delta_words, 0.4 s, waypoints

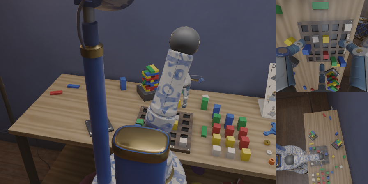R 204 735 1080, 0 100 -1, -71 -1 -70, 99, tips 0 -58 147, 49 29 147, -50 29 146. Base. Camera 915, 0 54 84, 100 0 0

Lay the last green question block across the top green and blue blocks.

R left 1 tipaway 0 open 1t500500500i500500500m500500500 B500430499
